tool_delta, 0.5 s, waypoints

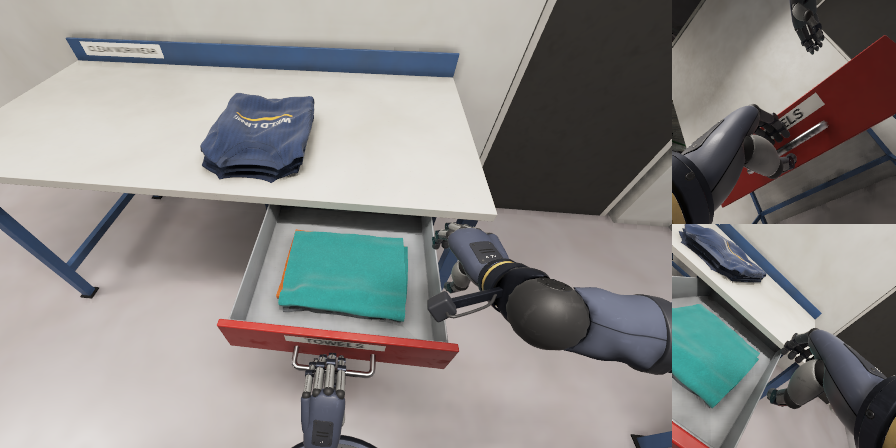R 193 458 308, -3 94 34, -9 -34 94, 60, tips 15 10 124, 21 84 125, 4 84 125, -12 85 122, -28 87 110. L 3 657 190, 10 43 90, -5 91 -42, 27, tips 15 -27 124, 21 -69 125, 4 -69 125, -12 -70 122, -28 -72 109. Base. Head 6 49. Camera 1360, 0 75 66, 100 0 0

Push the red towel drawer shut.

R500500500500500500501t500500500i500500500m500500500r500500500l500500500 L499500504500500500497t500498500i500503500m500503500r500504500l500504500 B500500500 E500500
